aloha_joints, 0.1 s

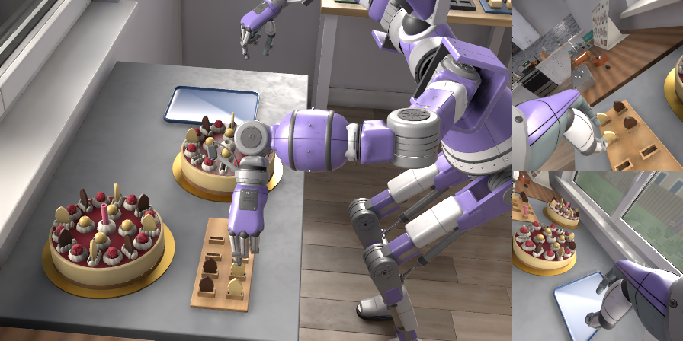R joints 138 65 -84 128 -100 74 -134, 477 -173 972, 0 0 -100, 94 34 0, 25, tips 15 19 125, 15 75 126, 6 43 74, -10 40 66. L joints 140 60 -113 80 63 -88 100, 577 490 878, 0 0 -100, -18 -98 0, 14, tips 15 -26 125, 15 -67 126, 6 -43 74, -10 -40 66. Torso joints 302. Base. Camera 678 1414 1756, -11 -80 -59, -99 10 4
[2.449, 1.046, -1.974, 1.389, 1.100, -1.543, 1.749, 0.14, 0.015, -0.026, 0.125, 0.015, -0.067, 0.126, 0.006, -0.043, 0.074, -0.010, -0.040, 0.066, 2.409, 1.143, -1.473, 2.241, -1.753, 1.293, -2.338, 0.26, 0.015, 0.019, 0.125, 0.015, 0.075, 0.126, 0.006, 0.043, 0.074, -0.010, 0.040, 0.066, 0.302, 0.000, 0.000, 0.000]

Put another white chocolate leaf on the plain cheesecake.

[2.441, 1.043, -1.973, 1.388, 1.097, -1.538, 1.755, 0.13, 0.015, -0.028, 0.125, 0.015, -0.066, 0.126, 0.006, -0.043, 0.074, -0.010, -0.040, 0.065, 2.409, 1.142, -1.473, 2.241, -1.753, 1.293, -2.338, 0.26, 0.015, 0.019, 0.125, 0.015, 0.074, 0.126, 0.006, 0.043, 0.074, -0.010, 0.040, 0.066, 0.302, 0.000, 0.000, 0.000]
